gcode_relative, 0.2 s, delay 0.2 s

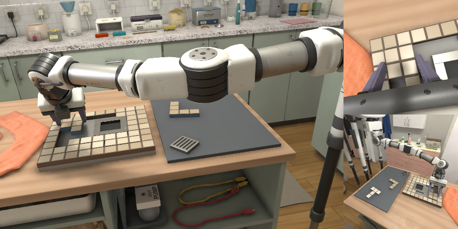R 922 -280 44, 0 -54 -84, -100 -1 0, 61. Base. Camera 750 516 426, -14 -88 -45, -98 18 -5

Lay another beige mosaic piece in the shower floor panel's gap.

G91 G1 X0.0 Y0.0 Z0.0 A0.0 B0.0 C0.0 S76.2
